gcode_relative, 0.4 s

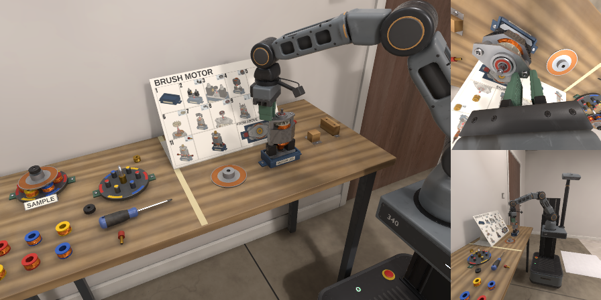R 347 -423 173, -1 1 -100, 76 65 0, 17. Base. Camera 777 345 634, -29 -78 -56, -92 39 -6

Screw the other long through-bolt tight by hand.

G91 G1 X4.3 Y10.4 Z2.2 A0.3 B-1.1 C48.4 S24.4
